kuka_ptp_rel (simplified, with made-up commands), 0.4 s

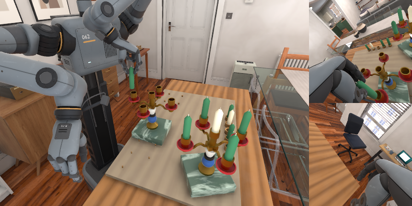R joints 63 94 -69 113 -121 75 -89, 520 -363 182, -1 1 -100, 66 -75 -1, 28, tips 16 16 123, 26 76 125, 6 43 75, -13 40 67. L joints 133 34 -100 109 -69 96 -32, 359 -19 319, 1 0 -100, -51 -86 0, 12, tips 16 -31 123, 25 -60 125, 6 -59 124, -14 -43 57. Torso joints 742. Base. Camera 869 -441 567, -57 63 -53, 75 67 -1

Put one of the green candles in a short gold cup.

R: PTP_REL {A1 0.03, A2 -0.09, A3 0.00, A4 -0.04, A5 -0.02, A6 0.08, A7 0.01}
R: GRIP(27.3)
L: PTP_REL {A1 0.10, A2 -0.66, A3 -0.38, A4 0.24, A5 -0.69, A6 -0.37, A7 1.06}
L: GRIP(0.2)
